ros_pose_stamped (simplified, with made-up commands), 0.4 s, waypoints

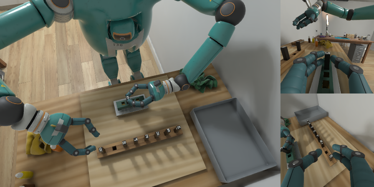R 585 -259 1033, 44 63 -64, 82 -58 -1, 26, tips 0 -22 146, 12 21 146, -12 21 146. L 449 -85 954, -7 -99 -8, -100 7 1, 14, tips 0 16 145, 12 -15 147, -12 -15 147. Base. Camera 722 -161 1551, -42 18 -89, 36 93 3
right_pose: {position: {x: 0.5851, y: -0.2592, z: 1.0333}, orientation: {x: -0.804, y: -0.416, z: -0.375, w: 0.199}}
right_gripper: {position: 0.0259}
right_thumb: {thumb_x: 0.0000, thumb_y: -0.0221, thumb_z: 0.1456}
right_index: {index_x: 0.0115, index_y: 0.0208, index_z: 0.1465}
right_middle: {middle_x: -0.0115, middle_y: 0.0210, middle_z: 0.1462}
left_pose: {position: {x: 0.4493, y: -0.0852, z: 0.9539}, orientation: {x: 0.505, y: -0.535, z: 0.459, w: 0.498}}
left_gripper: {position: 0.0139}
left_thumb: {thumb_x: 0.0000, thumb_y: 0.0161, thumb_z: 0.1455}
left_index: {index_x: 0.0115, index_y: -0.0148, index_z: 0.1468}
left_middle: {middle_x: -0.0115, middle_y: -0.0150, middle_z: 0.1465}
base: {forward: 0.0000, left: 0.0000, turn_left: 0.000}

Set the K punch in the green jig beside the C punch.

right_pose: {position: {x: 0.5850, y: -0.2592, z: 1.0336}, orientation: {x: -0.804, y: -0.416, z: -0.375, w: 0.199}}
right_gripper: {position: 0.0261}
right_thumb: {thumb_x: 0.0000, thumb_y: -0.0224, thumb_z: 0.1450}
right_index: {index_x: 0.0115, index_y: 0.0209, index_z: 0.1464}
right_middle: {middle_x: -0.0115, middle_y: 0.0211, middle_z: 0.1462}
left_pose: {position: {x: 0.4630, y: -0.0819, z: 0.9986}, orientation: {x: 0.530, y: -0.516, z: 0.474, w: 0.478}}
left_gripper: {position: 0.0260}
left_thumb: {thumb_x: 0.0000, thumb_y: 0.0221, thumb_z: 0.1455}
left_index: {index_x: 0.0115, index_y: -0.0218, index_z: 0.1468}
left_middle: {middle_x: -0.0115, middle_y: -0.0210, middle_z: 0.1465}
